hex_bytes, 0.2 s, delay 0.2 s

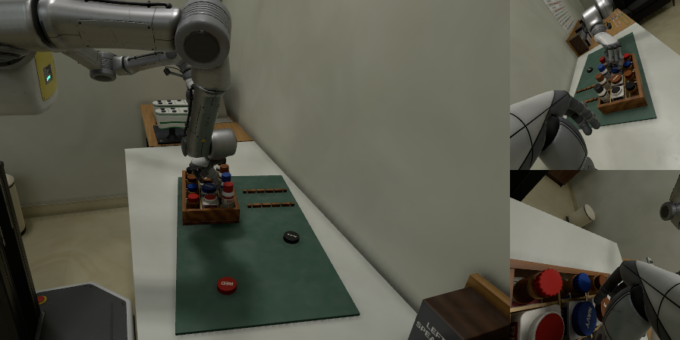R -111 538 1010, 25 91 34, -80 0 60, 34, tips 13 16 134, 16 85 135, 6 47 80, -11 44 71. L -210 425 1368, 0 100 0, -64 0 77, 60, tips 12 -13 134, 26 -89 136, 7 -89 135, -11 -44 71. Base. Camera 636, 3 43 90, 100 -7 0

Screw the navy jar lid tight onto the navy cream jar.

804809808800800800ACB8008008008008008008008008008008008007FD8038028008008006C5800800800800800800800800800800800800800800800
